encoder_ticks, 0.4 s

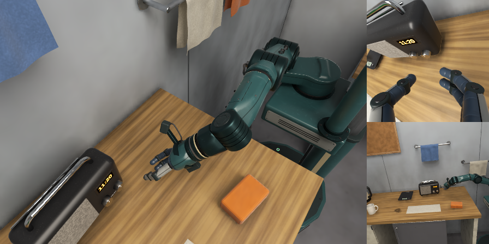R joints -24 -73 56 38 133 -61 15, 259 619 126, 58 52 -63, 29 -85 -44, 35, tips 0 -25 122, 10 24 123, -10 24 123. Torso joints 634. Camera 9 811 714, 38 -48 -79, -80 -60 -1
1771,1212,2686,2484,3558,1355,2215,35,0,-25,122,10,24,123,-10,24,123,634

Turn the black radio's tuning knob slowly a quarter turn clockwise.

1595,1412,2770,2390,3528,1300,2319,36,0,-25,122,10,25,123,-10,25,123,634
